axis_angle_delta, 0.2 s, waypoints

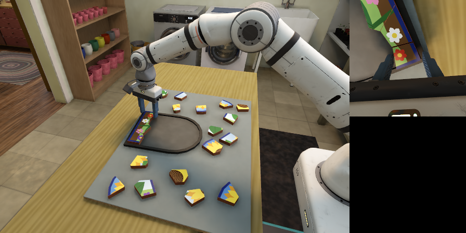R 723 -132 36, 0 0 -100, 96 -29 0, 56. Camera 423 511 539, 23 -77 -60, -96 -28 -1

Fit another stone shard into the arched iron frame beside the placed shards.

position: -0.2 -0.1 0.8; rotation: 0.98 0.16 -0.11 0.1
